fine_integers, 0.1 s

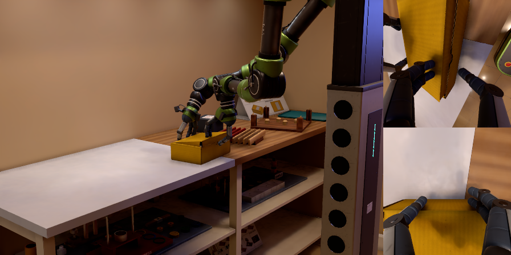R 635 34 66, 28 2 -96, 19 -98 3, 79, tips 0 -48 145, 12 48 146, -12 48 147. L 462 40 94, 47 5 -88, -88 -9 -47, 45, tips 0 31 145, 12 -31 147, -12 -31 147. Base. Camera -747 1604 563, 64 -74 -21, -76 -65 -1
63451,3424,6564,30899,3092,4372,7894,0,-4836,14546,1152,4751,14628,-1152,4786,14668,46195,4039,9401,-20356,18392,-4558,4485,0,3079,14538,1151,-3122,14707,-1151,-3110,14698,0,0,0

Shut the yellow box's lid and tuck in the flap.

63288,3367,6326,30871,3106,4367,7831,0,-4851,14571,1151,4789,14627,-1152,4702,14627,45896,4016,7455,-20222,18248,-4803,4285,0,3044,14491,1152,-2951,14707,-1151,-2934,14638,-2,-13,0
